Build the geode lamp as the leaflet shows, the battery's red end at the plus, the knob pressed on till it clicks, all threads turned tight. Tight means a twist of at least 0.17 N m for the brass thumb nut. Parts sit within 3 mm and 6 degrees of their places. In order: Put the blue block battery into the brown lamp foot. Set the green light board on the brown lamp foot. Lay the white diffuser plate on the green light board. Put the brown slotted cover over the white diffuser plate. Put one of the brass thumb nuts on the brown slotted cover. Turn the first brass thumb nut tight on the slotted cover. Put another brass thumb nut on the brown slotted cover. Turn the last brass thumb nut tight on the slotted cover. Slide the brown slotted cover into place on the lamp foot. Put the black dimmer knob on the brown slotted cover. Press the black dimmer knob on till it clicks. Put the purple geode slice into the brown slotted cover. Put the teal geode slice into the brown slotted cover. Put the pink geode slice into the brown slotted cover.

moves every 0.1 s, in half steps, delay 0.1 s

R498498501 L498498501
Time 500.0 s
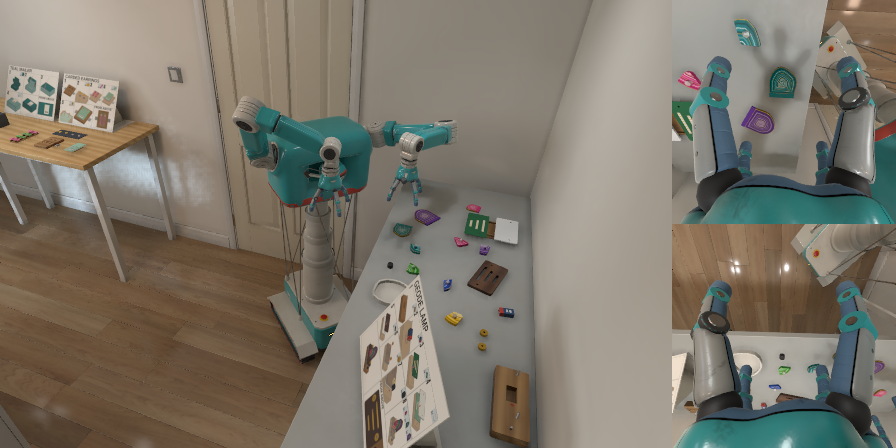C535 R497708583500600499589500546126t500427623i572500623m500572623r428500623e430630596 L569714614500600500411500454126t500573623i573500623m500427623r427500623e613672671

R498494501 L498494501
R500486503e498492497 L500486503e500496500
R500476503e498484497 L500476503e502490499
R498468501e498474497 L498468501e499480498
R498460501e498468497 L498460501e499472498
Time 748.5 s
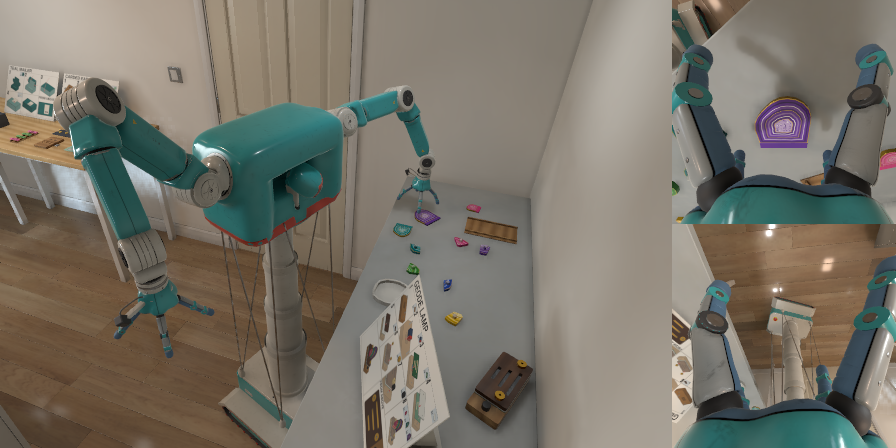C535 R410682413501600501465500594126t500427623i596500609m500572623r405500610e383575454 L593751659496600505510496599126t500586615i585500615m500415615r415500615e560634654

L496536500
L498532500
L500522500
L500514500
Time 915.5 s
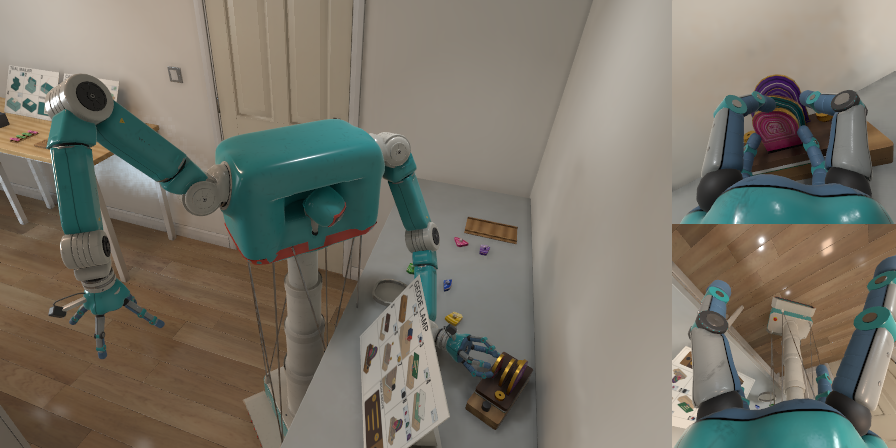C535 R384682413501600500504500600126t500427623i596500609m500572623r405500610e375575461 L609740439572482433432460438069t500531621i521500620m500449623r468500622e573707534

hold
hold
hold
hold
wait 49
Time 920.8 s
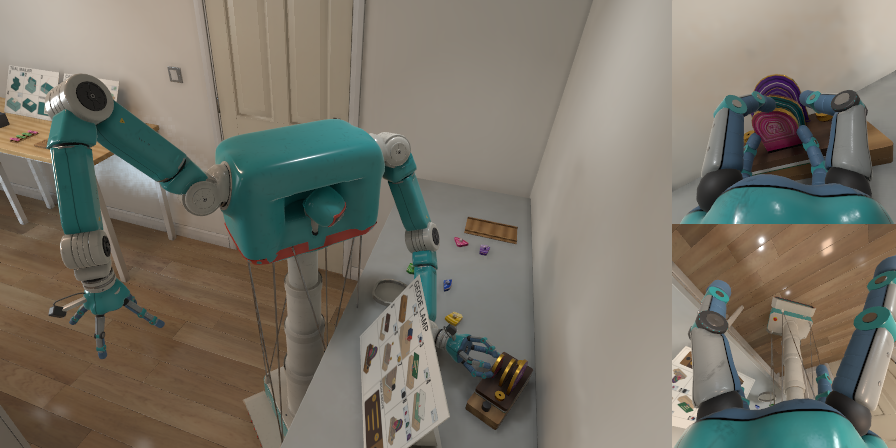C535 R384682413501600500504500600126t500427623i596500609m500572623r405500610e375575461 L609740439572482433432460438069t500531621i521500620m500449623r468500622e573707534

hold
hold
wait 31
L503494503499498507500
L502484506497498514500
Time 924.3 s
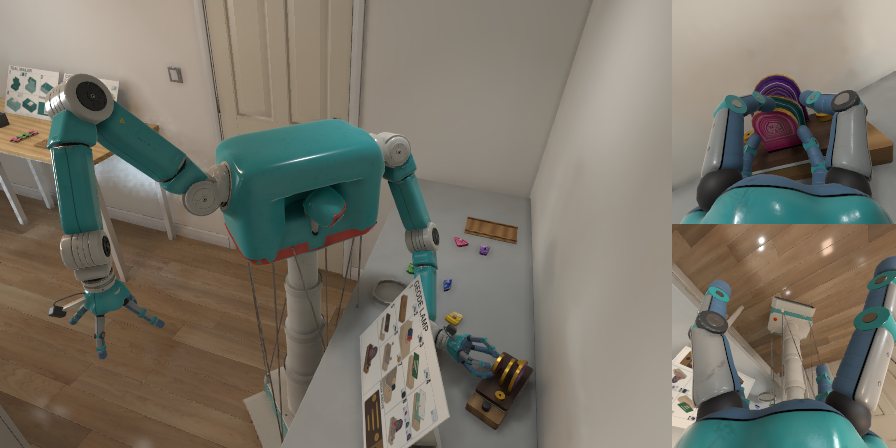C535 R384682413501600500504500600126t500427623i596500609m500572623r405500610e375575461 L609740439572482433432460438069t500531621i521500620m500449623r468500622e573707534

L504482505492500518500
L507484506488500524500e511496517
L508490508487500527500
L509492507488500522500
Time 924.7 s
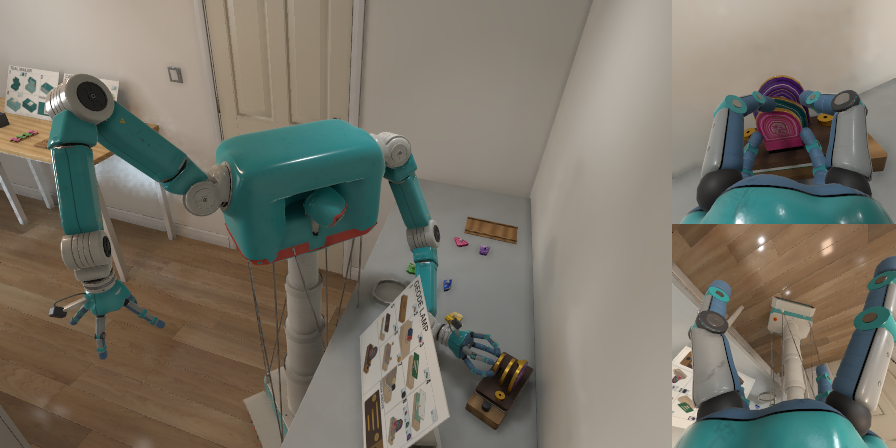C535 R384682413501600500504500600126t500427623i596500609m500572623r405500610e375575461 L610737440575489434439448440065t500531621i521500620m500452623r462500623e575707539

L508494503492500512500
hold
L498498501
L498498501500500500500
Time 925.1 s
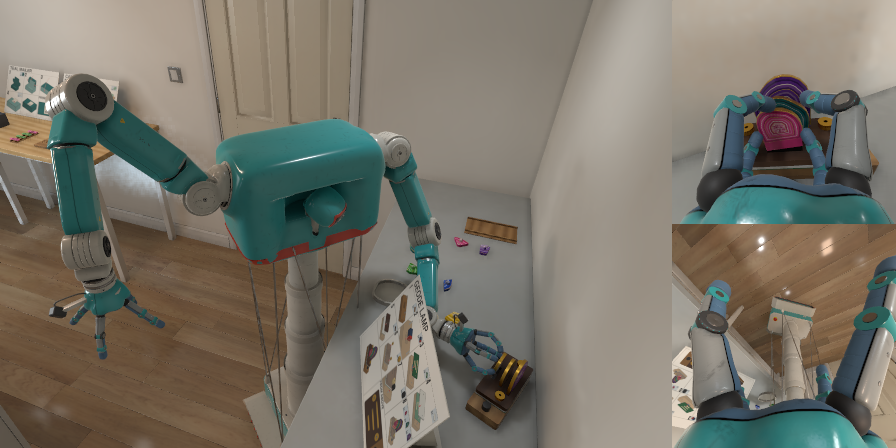C535 R384682413501600500504500600126t500427623i596500609m500572623r405500610e374575461 L612737441575493435445438443065t500531621i521500620m500453623r462500623e575707541

hold
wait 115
L503498501502502506500
L506500500503506512500
L508502499503506512500
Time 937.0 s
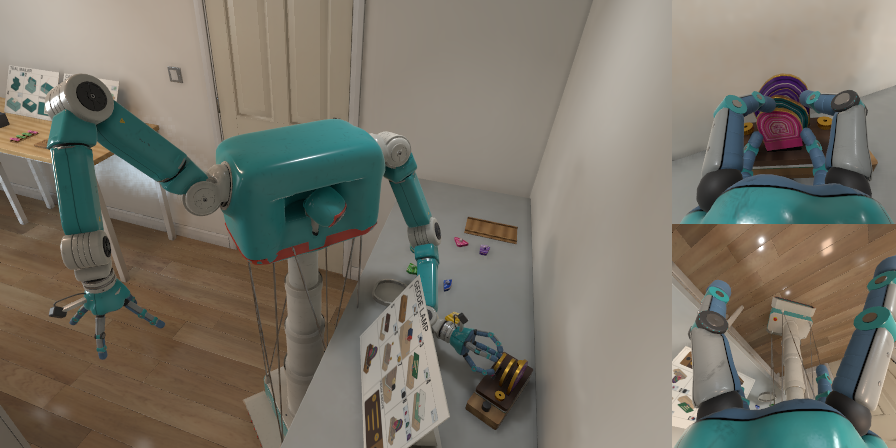C535 R384682413501600500504500600126t500427623i596500609m500572623r405500610e374575461 L612737441575495434446438443065t500531621i521500620m500453623r462500623e576707541

L506502500503502507500
L502502499
L500502500
L502502499
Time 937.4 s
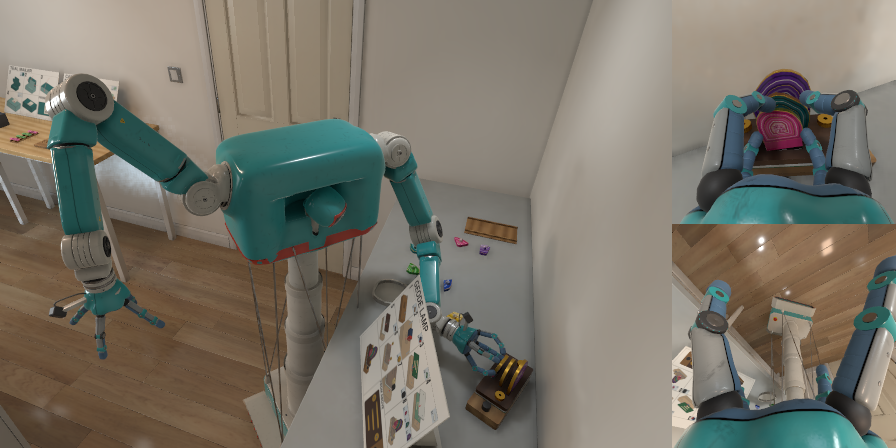C535 R384682413501600500504500600126t500427623i596500609m500572623r405500610e374575461 L613738440574501432449436443065t500531621i521500620m500453623r462500623e577706543

hold
L502500499
L502500499497500499500
hold
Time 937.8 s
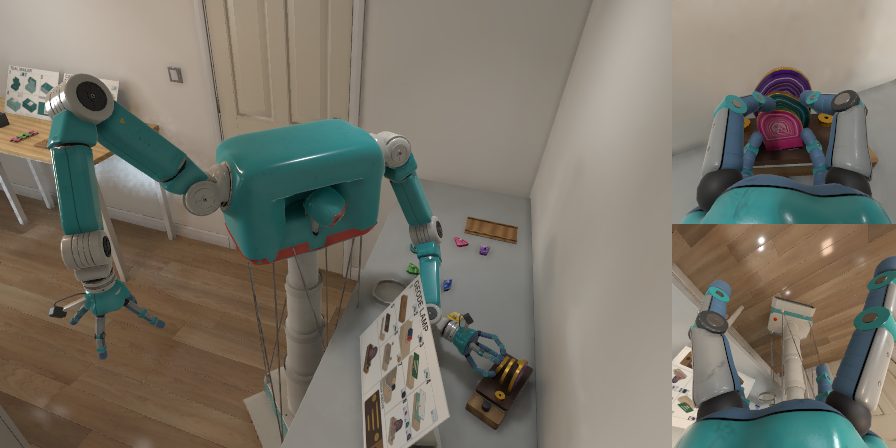C535 R384682413501600500504500600126t500427623i596500609m500572623r405500610e374575461 L614739440574501432449436443064t500531621i521500620m500453623r461500623e577706542

L500498500499500498500
hold
hold
hold
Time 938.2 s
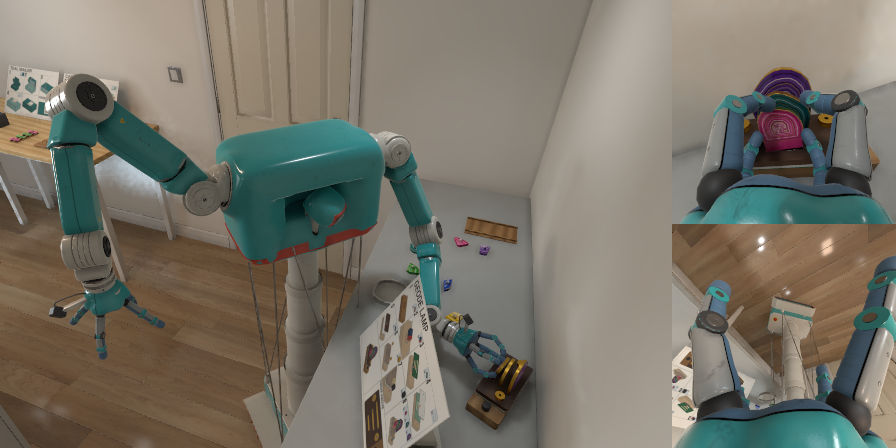C535 R384682413501600500504500600126t500427623i596500609m500572623r405500610e374575461 L614739440574499432448436444064t500531621i521500620m500454623r461500623e577706541

hold
hold
hold
hold
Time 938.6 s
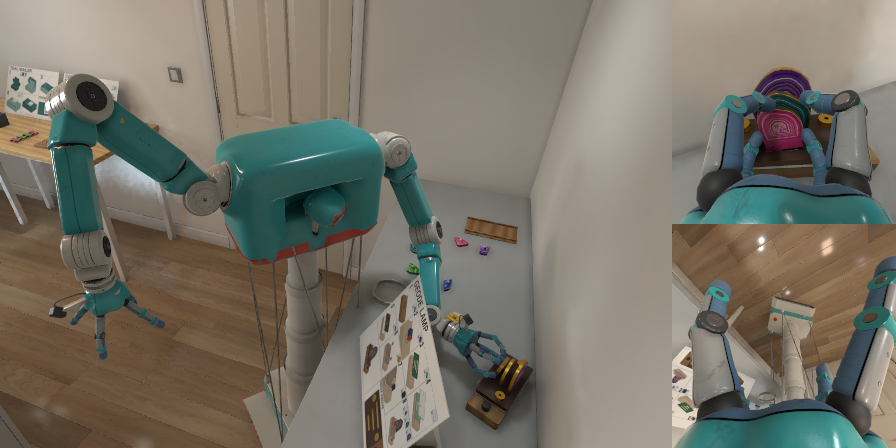C535 R384682413501600500504500600126t500427623i596500609m500572623r405500610e374575461 L614739440574499432448436444064t500531621i521500620m500454623r461500623e577706541

hold
hold
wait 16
L500500504497500499500
L500500506495500498500
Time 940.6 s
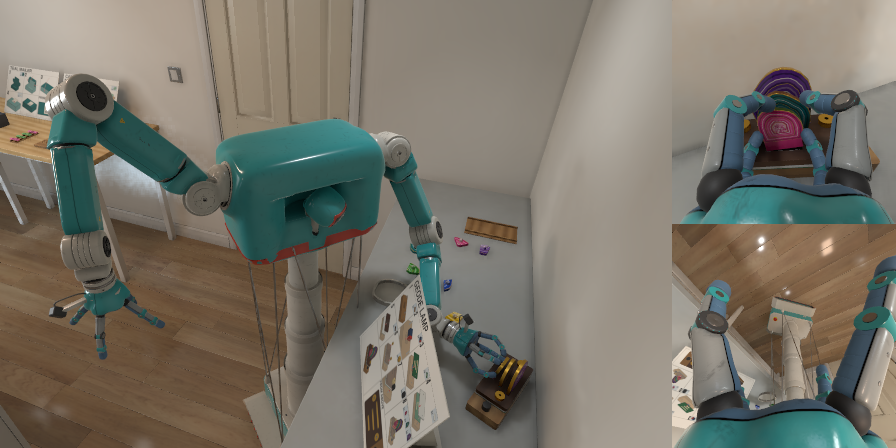C535 R384682413501600500504500600126t500427623i596500609m500572623r405500610e374575461 L614739440574499432448435444064t500531621i521500620m500454623r461500623e577706541

L500500506495498498500
L498502505494498496500
L498502505494500496500
L500502504494500496500
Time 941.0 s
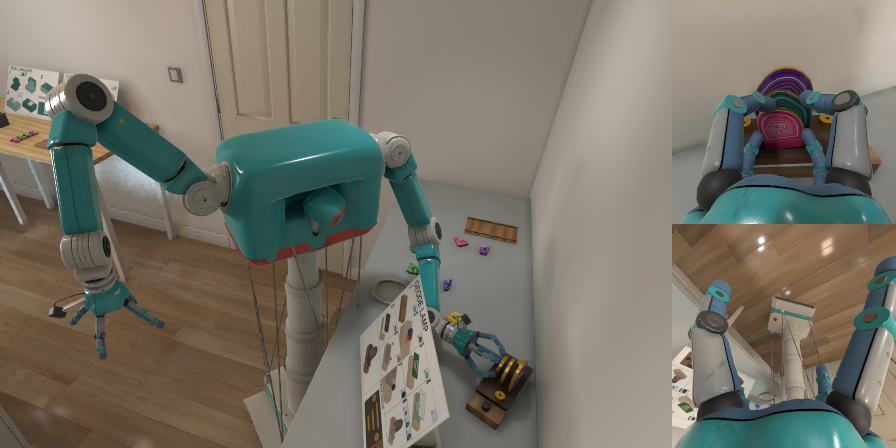C535 R384682413501600500504500600126t500427623i596500609m500572623r405500610e374575461 L614740441574494433447434447064t500531621i521500620m500454623r461500623e576707541

L500502504
L499502503499498498500
hold
hold
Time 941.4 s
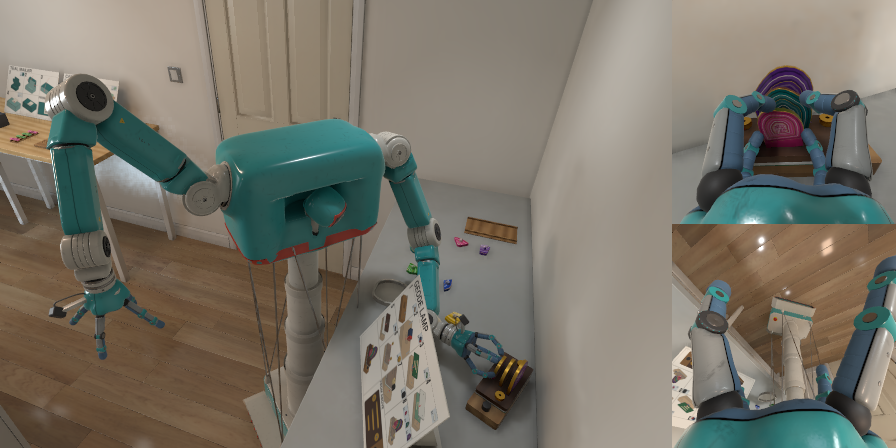C535 R384682413501600500504500600126t500427623i596500609m500572623r405500610e374575461 L613740441574491434446434448063t500531621i521500620m500454623r460500623e575707540

L501498502500500500500
hold
hold
hold
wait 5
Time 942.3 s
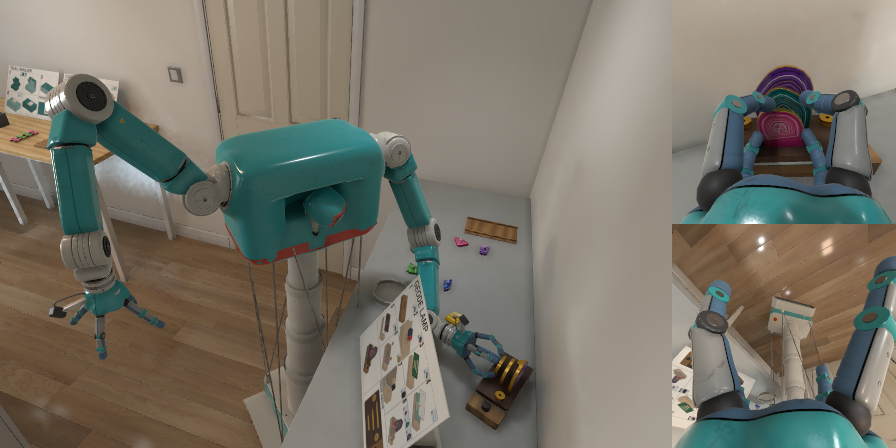C535 R384682413501600500504500600126t500427623i596500609m500572623r405500610e374575461 L613740441574491434446434448063t500531621i521500620m500454623r460500623e575707539

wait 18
L504498500504500505500
L504498500508502508500
L503498501507502506500
hold
Lt500504500i506500501m500513498r509500498
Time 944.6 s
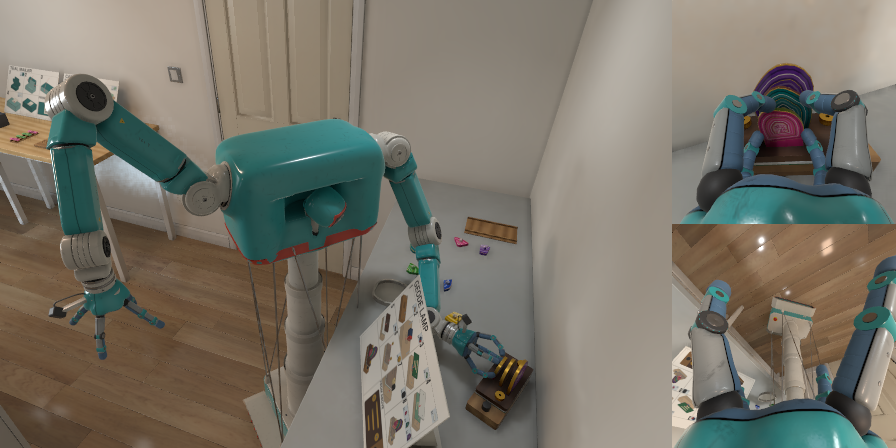C535 R384682413501600500504500600126t500427623i596500609m500572623r405500610e374575461 L614740441574497433448433446063t500531621i521500620m500454623r460500623e576707541

Lt500510502i516500503m500506500r501500500
Lt500513502i523500503m500501500r495500500
Lt500510501i519500502m500499500r496500500
Lr497500500
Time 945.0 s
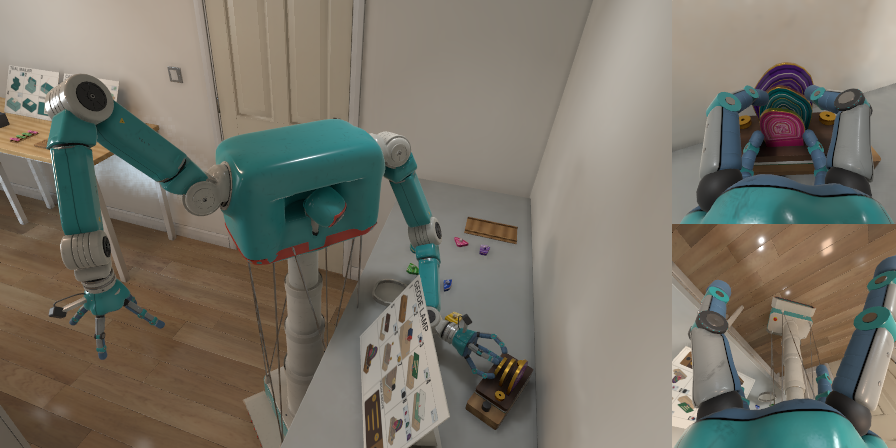C535 R384682413501600500504500600126t500427623i596500609m500572623r405500610e374575461 L614740441574497433448434446072t500540623i534500623m500455623r457500623e576707541

Lr497500500
Lt500501500
Lt500504500i504500500m500497500r493500500
L500498500t500509500i509500500m500492500r486500500
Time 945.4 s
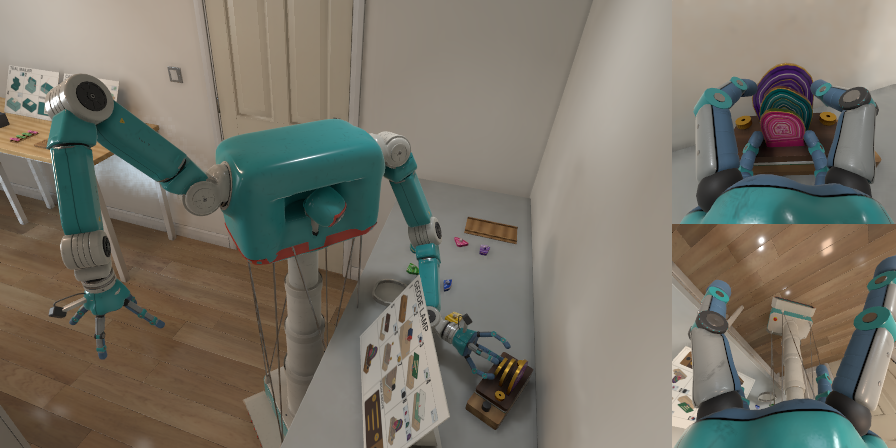C535 R384682413501600500504500600126t500427623i596500609m500572623r405500610e374575461 L614740441574497433448433446078t500545623i545500623m500453623r455500623e576707541

L500494500r485500499
L498492501r485500499
L497494499t500502500r488500498
L497494499r491500498
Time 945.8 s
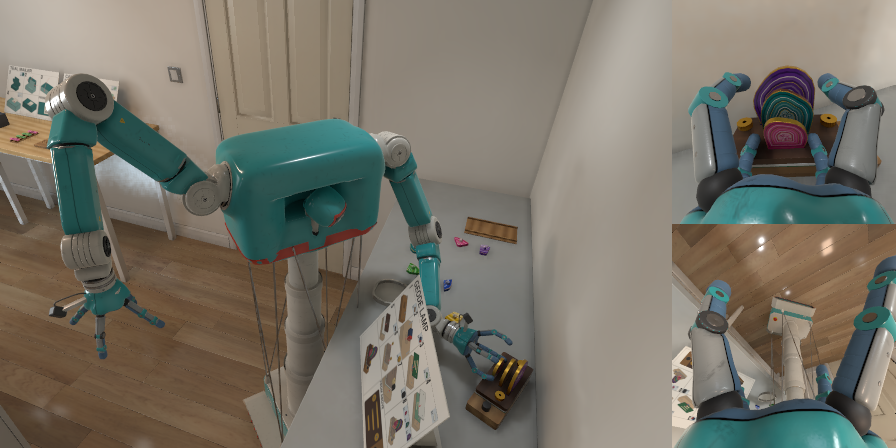C535 R384682413501600500504500600126t500427623i596500609m500572623r405500610e374575461 L614739441574497433448434446094t500554623i553500623m500446623r446500624e576707542

L497492499
Lr495500498
Li501500500r498500499
Lr500500499
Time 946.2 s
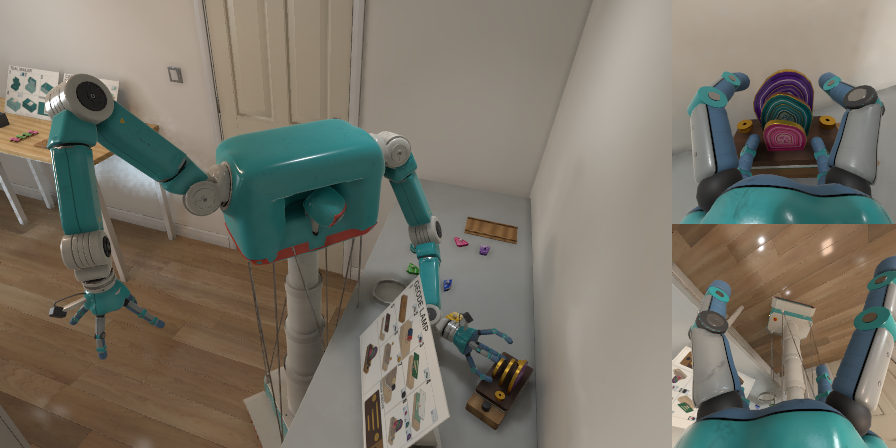C535 R384682413501600500504500600126t500427623i596500609m500572623r405500610e374575461 L614738441574497433448434446095t500554623i554500623m500446623r439500622e576707542

Lr501500500
Lr501500500
Lr502500501
L497496503r502500501
L488488512r503500501
L477478523r503500501
L463466537e500504546
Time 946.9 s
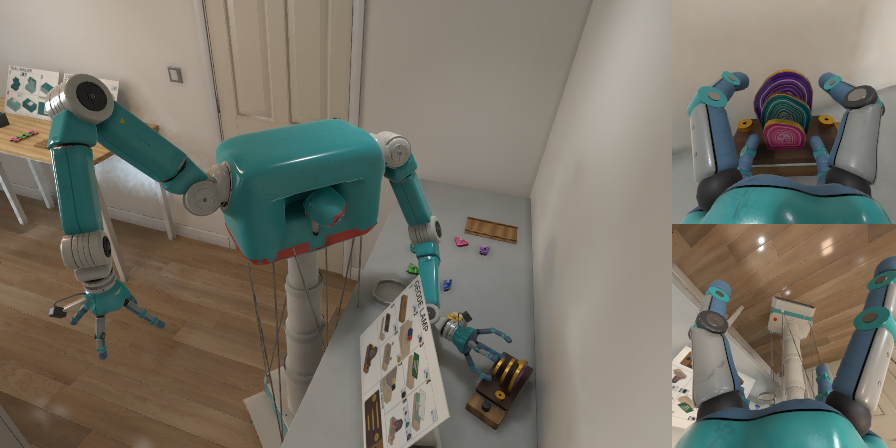C535 R384682413501600500504500600126t500427623i596500609m500572623r405500610e374575461 L613738442574497433448434446095t500554623i555500623m500446623r443500623e576707544

L454456550r502500500e499502559
L460442560e500496572
L471430566e503490579
L477432564e504486572
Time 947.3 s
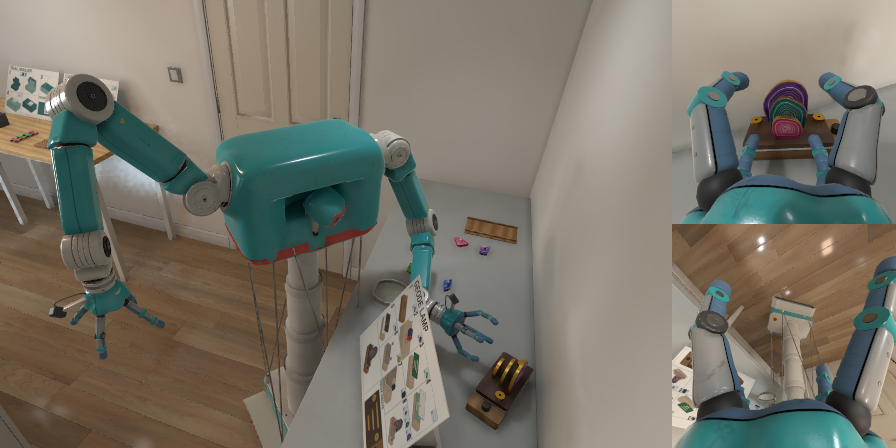C535 R384682413501600500504500600126t500427623i596500609m500572623r405500610e375575461 L604728452574498433448434446095t500554623i555500623m500446623r445500623e576707557

L477440553e502486556
L479452537e499490539
L481468523e497496523
L489482511
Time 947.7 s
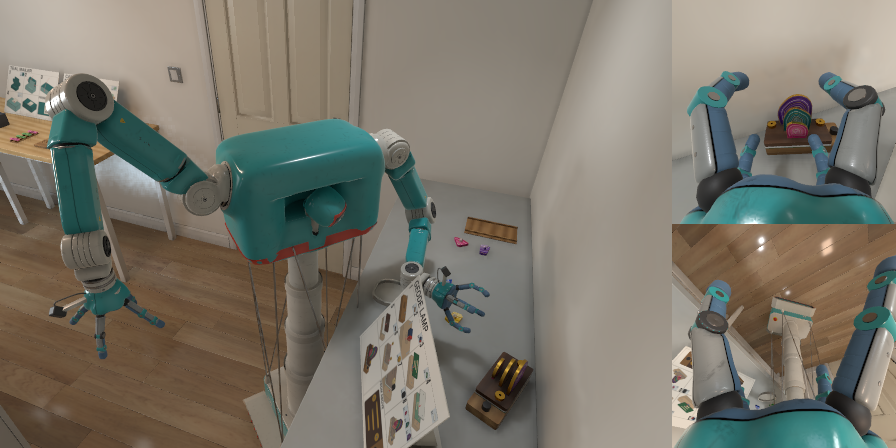C535 R384682413501600500504500600126t500427623i596500609m500572623r405500610e374575461 L599716464574498433448434446095t500554623i555500623m500446623r446500623e576704570

hold
hold
hold
hold
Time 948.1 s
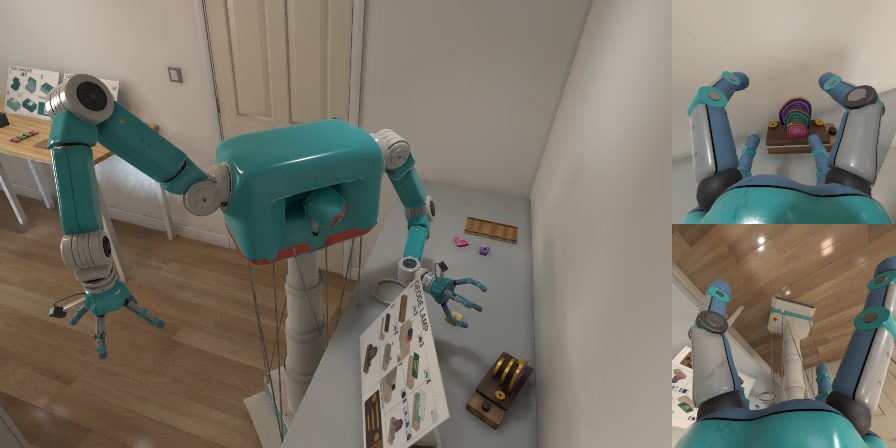C535 R384682413501600500504500600126t500427623i596500609m500572623r405500610e374575461 L598714465574497433448434446095t500554623i555500623m500446623r446500623e576704571

hold
hold
hold
hold
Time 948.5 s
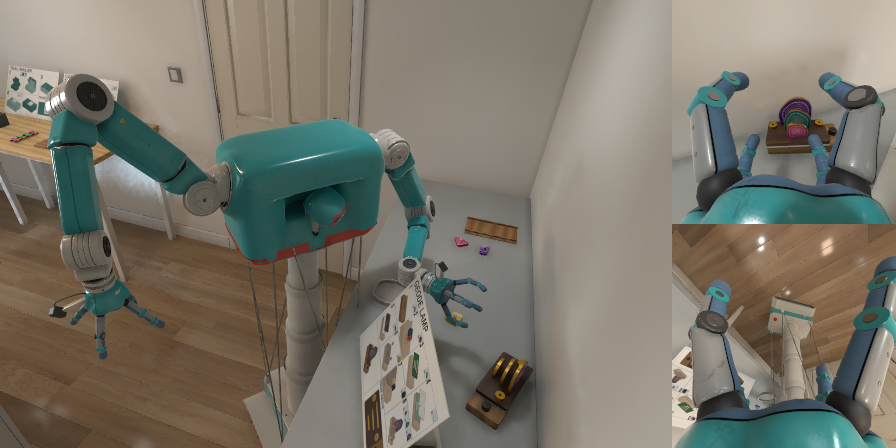C535 R384682413501600500504500600126t500427623i596500609m500572623r405500610e375575461 L598714465574497433448434446095t500554623i555500623m500446623r446500623e576704571

hold
hold
hold
hold
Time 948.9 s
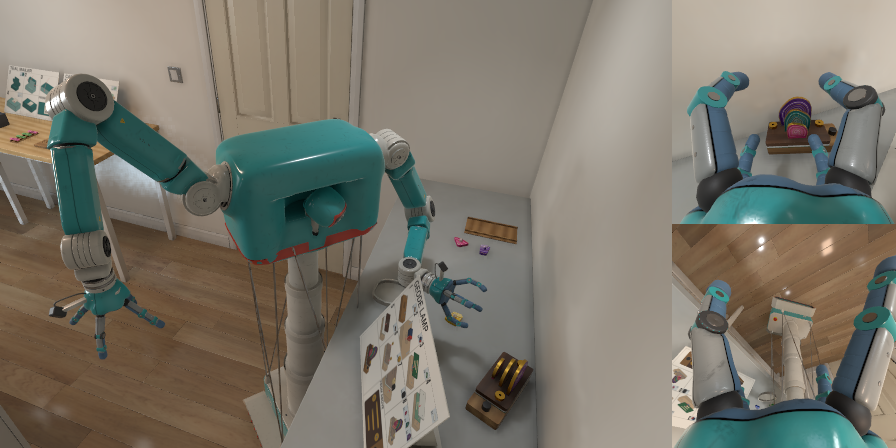C535 R384682413501600500504500600126t500427623i596500609m500572623r405500610e375575461 L598714465574497433448434446095t500554623i555500623m500446623r446500623e576704571

done
